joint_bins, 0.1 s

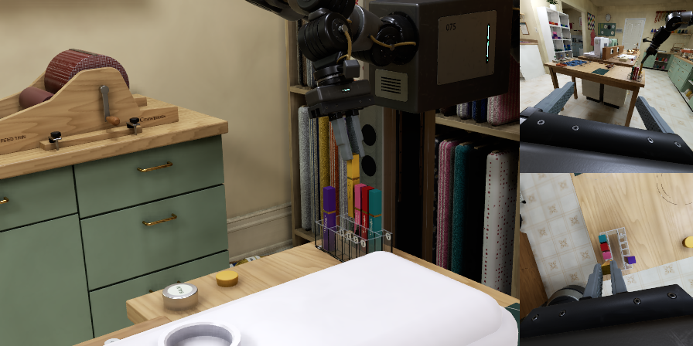R joints -7 116 -1 89 -58 22 -73, 462 -672 174, 37 -3 -93, -9 -100 0, 15. L joints 41 8 -7 123 -78 -20 -115, 515 -5 227, 37 -93 -7, -92 -35 -16, 110. Torso joints 605. Camera 1431 -1518 534, -79 53 -29, 57 82 -5

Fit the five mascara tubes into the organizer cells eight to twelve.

128 128 128 129 128 127 129 0 128 128 128 128 128 128 128 255 128
